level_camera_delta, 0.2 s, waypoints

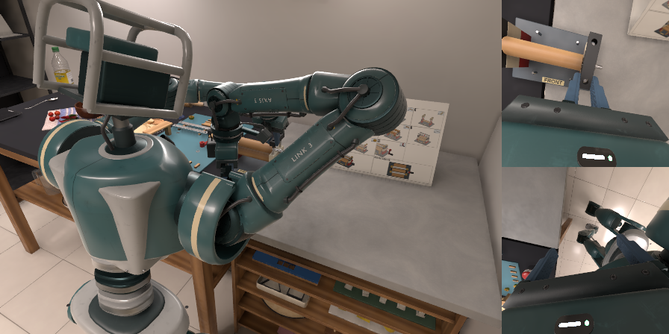R -52 440 643, 0 100 -1, 3 -1 -100, 110. L 80 522 1022, 17 93 32, 88 0 -47, 19. Base. Camera 1573, 0 52 85, 100 0 0

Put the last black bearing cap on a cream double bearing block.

R500500500 L500505500500500500481
